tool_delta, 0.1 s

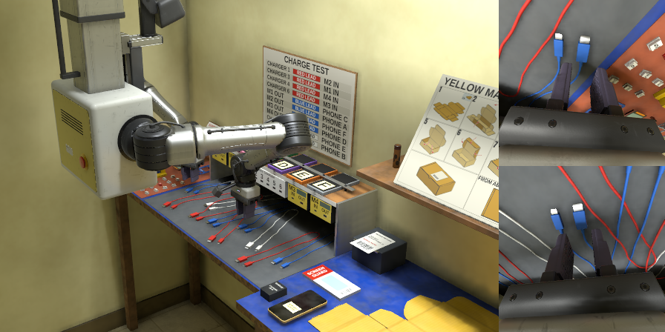R -16 977 1911, 0 100 0, -59 0 81, 27. L -221 978 2202, 0 100 0, -85 0 53, 27. Camera 1854, 0 39 92, 100 0 0

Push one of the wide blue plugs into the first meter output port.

R499500500500500501500 L499500500500500500500
